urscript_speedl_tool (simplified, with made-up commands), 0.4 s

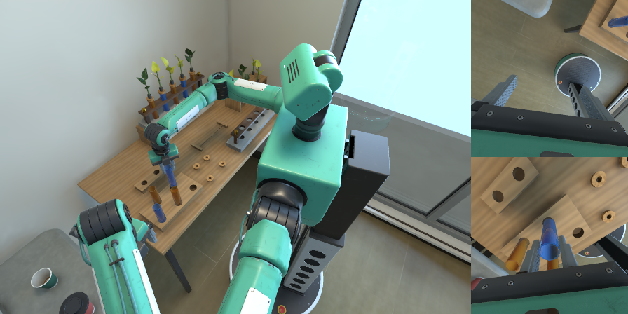R -291 835 669, 0 100 1, 90 0 44, 31. L -240 630 211, 0 100 0, 35 0 94, 110. Base. Camera 1852, 0 75 66, 100 0 0

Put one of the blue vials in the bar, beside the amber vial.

right: speedl(in_tool([0.064, 0.150, -0.137, 0.00, 0.00, 0.00]), a=5)
right: rq_move(206)
left: speedl(in_tool([0.000, 0.000, 0.000, 0.00, 0.00, 0.00]), a=5)
left: rq_move(0)
set_base([0.000, 0.000, 0.000])
